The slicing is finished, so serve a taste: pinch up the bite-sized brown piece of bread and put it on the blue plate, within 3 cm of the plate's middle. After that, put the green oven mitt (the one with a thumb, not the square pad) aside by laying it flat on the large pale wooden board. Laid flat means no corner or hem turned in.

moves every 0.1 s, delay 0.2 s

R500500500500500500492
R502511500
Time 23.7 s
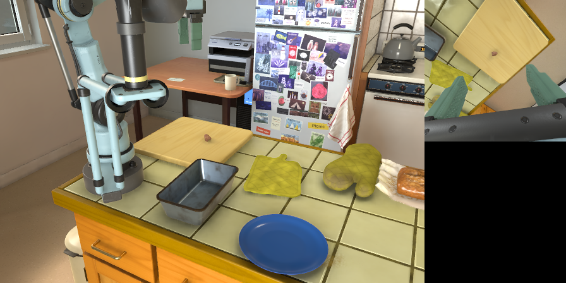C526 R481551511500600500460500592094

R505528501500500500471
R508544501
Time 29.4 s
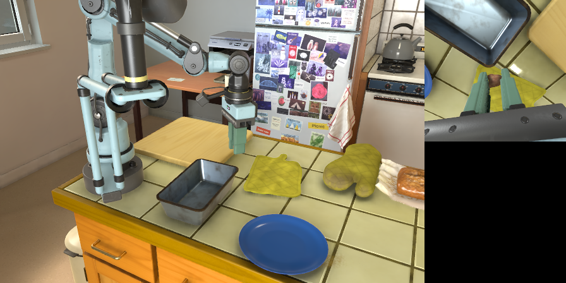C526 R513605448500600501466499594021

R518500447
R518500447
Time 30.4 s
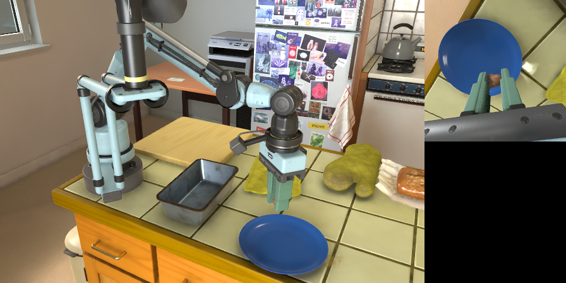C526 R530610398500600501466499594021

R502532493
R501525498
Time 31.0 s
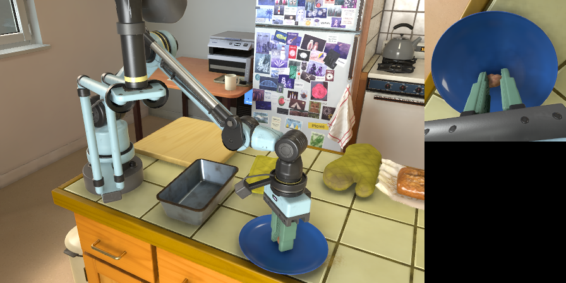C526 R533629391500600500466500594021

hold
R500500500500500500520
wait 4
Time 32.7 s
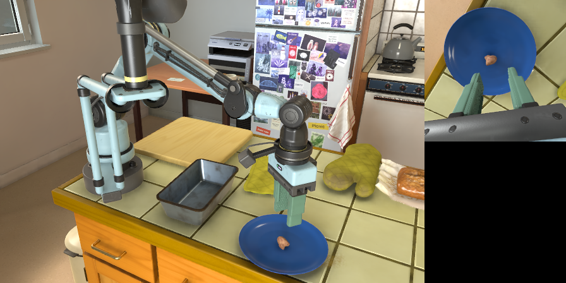C526 R536611394503600501466500594041

R538496546504497492500
R538499547504498492500
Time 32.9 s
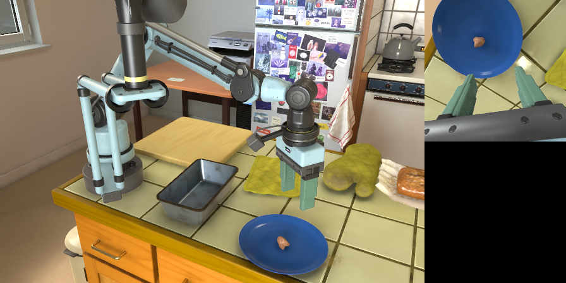C526 R542607402507600503464500593068

R538499547504498492500
R537499546503497493500
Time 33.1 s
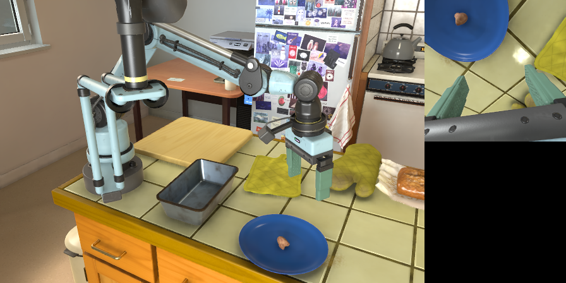C526 R550606412513599506462499593094

R538499546503497493500
R538499546503497492500
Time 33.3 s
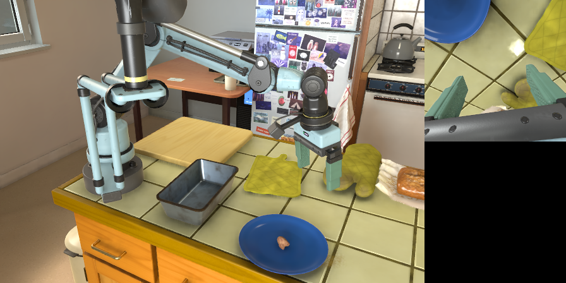C526 R558606422518598509461499592094

R538500546504498492500
R537501545504498492500
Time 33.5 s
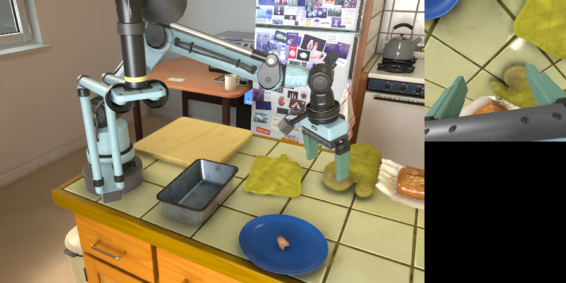C526 R566605431522597511459499591094

R536503545504497492500
R535505544503497492500
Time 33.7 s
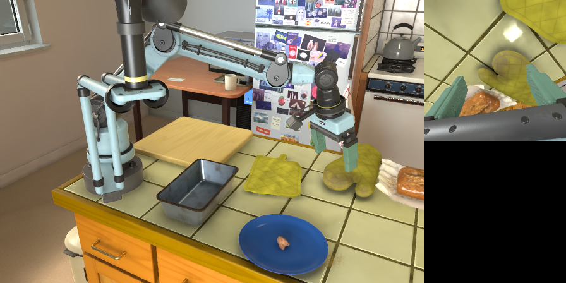C526 R574605441527595514457499590094

R531506539503498493500
R527506533502499494500
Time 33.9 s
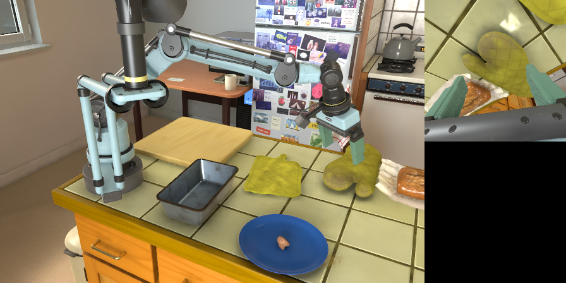C526 R581606450532593517455499590094

R517505521501499496500
R508503510
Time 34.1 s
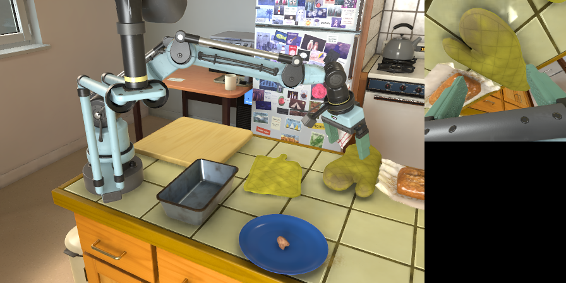C526 R588607459536591519454500589094

hold
hold
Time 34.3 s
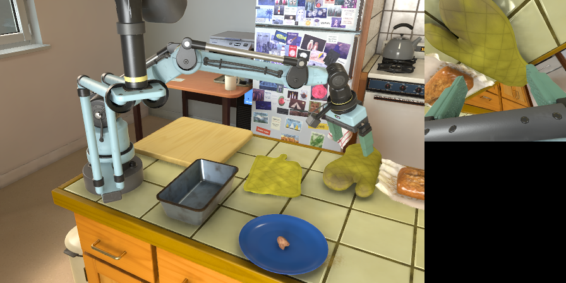C526 R592608464539590520453500588094

hold
hold
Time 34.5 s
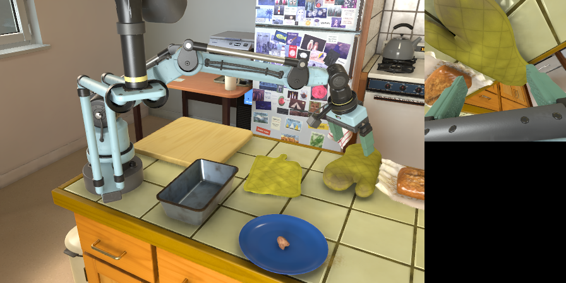C526 R592608464539590520453500588094

hold
hold
R500499499
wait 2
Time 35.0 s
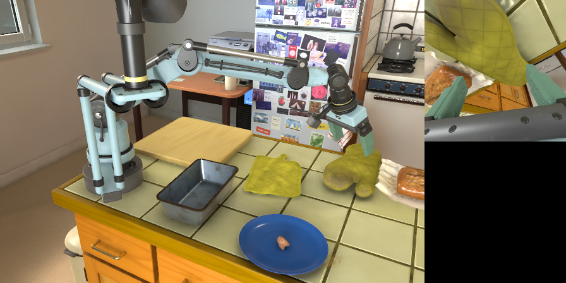C526 R592608464539590520453500588094

hold
R506514503501500500500
R512529505501500499500
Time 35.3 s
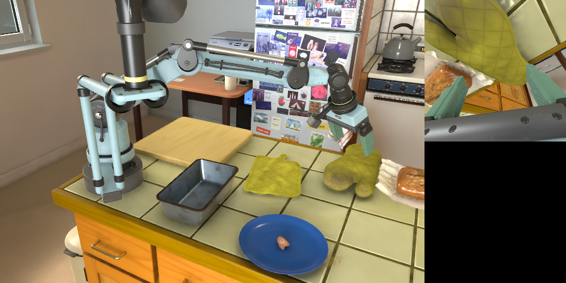C526 R592608464539590520453500588094

R511537506501499499500
R508537504501499499500
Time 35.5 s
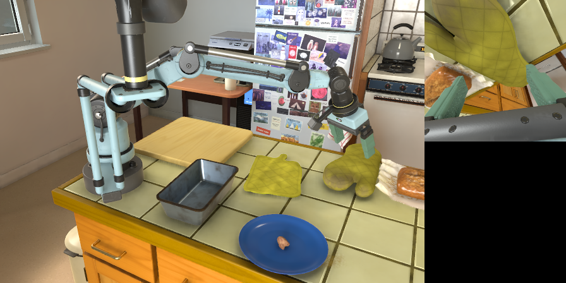C526 R594612465539589521453500588094

R504532502
R501525500
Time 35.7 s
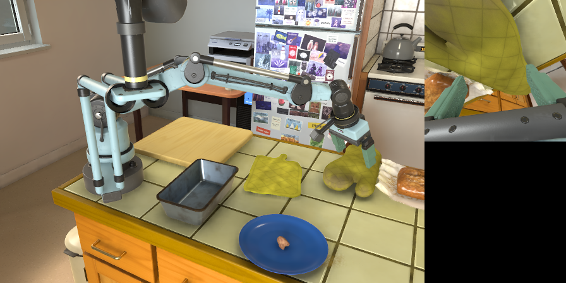C526 R596618466540589522453500588094

R500514500
hold
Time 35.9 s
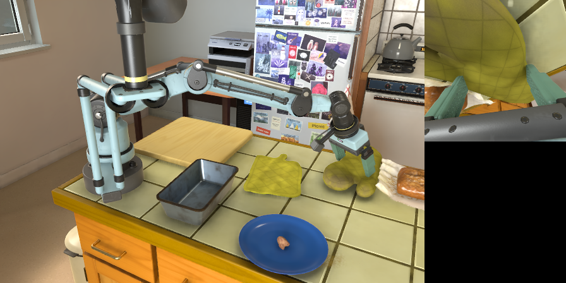C526 R597626466540589522452500588094

R500502500
R500502500500500500490
